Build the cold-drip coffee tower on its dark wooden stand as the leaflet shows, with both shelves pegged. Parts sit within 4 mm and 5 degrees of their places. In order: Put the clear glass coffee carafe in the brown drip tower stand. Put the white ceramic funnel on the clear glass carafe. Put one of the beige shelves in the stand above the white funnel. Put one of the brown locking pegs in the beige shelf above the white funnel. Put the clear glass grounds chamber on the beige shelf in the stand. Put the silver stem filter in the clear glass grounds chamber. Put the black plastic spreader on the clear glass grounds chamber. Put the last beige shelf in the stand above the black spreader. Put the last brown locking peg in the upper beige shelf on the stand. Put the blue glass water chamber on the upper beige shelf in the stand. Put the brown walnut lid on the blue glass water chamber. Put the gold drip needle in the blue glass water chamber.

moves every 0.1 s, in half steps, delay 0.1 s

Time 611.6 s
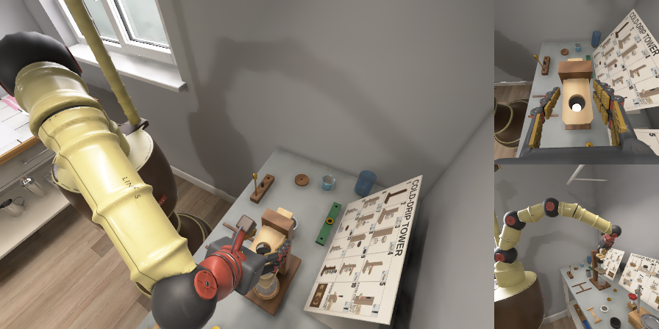C547 R497633309538571560584500446071e410538342

R487456491500502500500
R471436497498508501460
R454432519498516501460
R438436542499524503460
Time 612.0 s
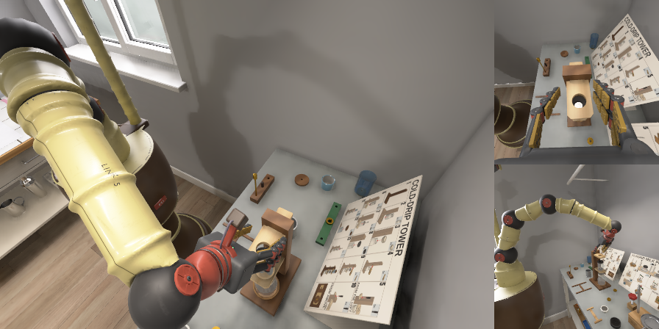C547 R493625308540571558582500442071e406534344

R431438555499528503500e431420573
R427438559500530504460e427422582
R427438559500530504463e426428589
R429442558500530504500
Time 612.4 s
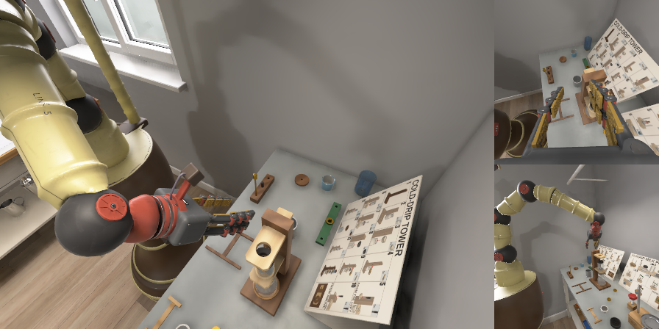C547 R478612320551572547567501426051e390515361

R429440558499530503500
R431446559500530504500
R439454560500530504500
R447466560500530504500
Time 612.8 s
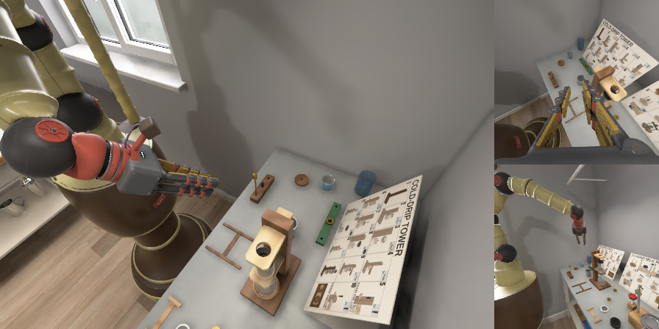C547 R463600332559573533547501412026e372503384

R458480559500530504500
R468496561500530504500
R479510560499532503500
R489524562499532503500
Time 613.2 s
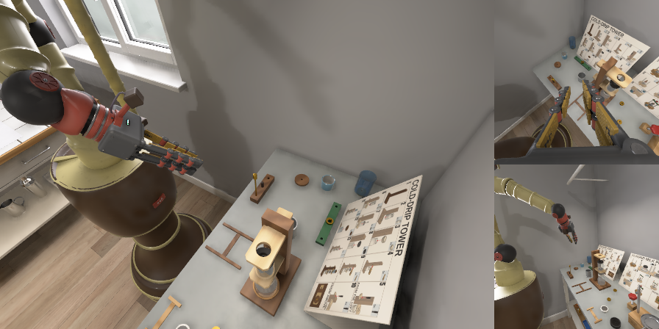C547 R456598345564575518526501403026e357500406

R498538564502530504500
R508552561502530504500
R519564560501532502500
R523570560500530500500
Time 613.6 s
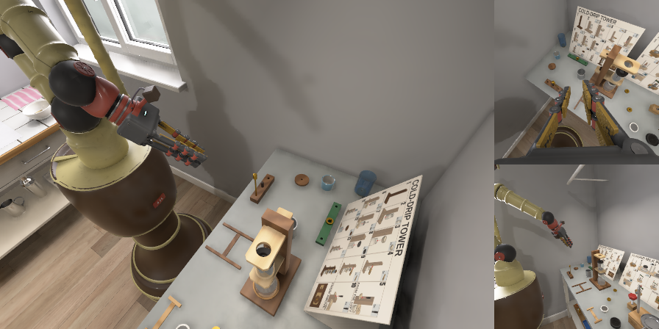C547 R457608358564577502502501400026e346502416

R526574561499530498500
R528574560498530496500
R526576561497530495500
R524576562495528491500
